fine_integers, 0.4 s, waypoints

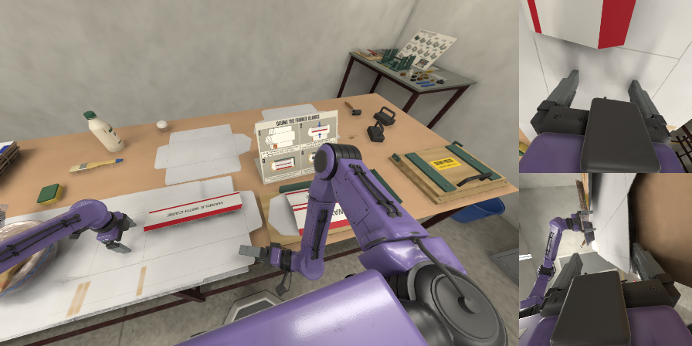R 304 -35 892, 48 85 -23, -1 -26 -97, 94. L 507 399 862, 0 0 -100, -100 4 0, 93. Base. Head -17 50. Camera 121 -24 1545, 62 -19 -76, -29 -96 0
30437,-3487,89247,-17907,3588,-4530,9400,50674,39905,86241,-21752,22661,-18,9338,0,0,0,-2944,8709

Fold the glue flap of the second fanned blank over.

32284,-1945,94251,-17751,3653,-4441,9400,50584,40029,85424,-21750,22682,-1,9355,4,0,3,-2942,8708
